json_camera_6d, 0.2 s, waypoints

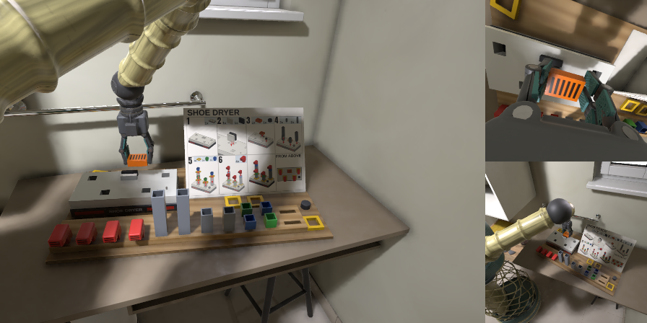R -333 -17 943, -6 86 51, 99 -4 17, 58. Camera 633, 6 -86 -51
{"arm": {"position": [-0.333, -0.017, 0.943], "rotation": [-0.162, -0.511, 0.844, 0.985, -0.035, 0.168], "gripper": 0.058}}

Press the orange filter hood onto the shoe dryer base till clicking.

{"arm": {"position": [-0.365, -0.006, 0.952], "rotation": [-0.170, -0.516, 0.840, 0.983, -0.034, 0.178], "gripper": 0.050}}
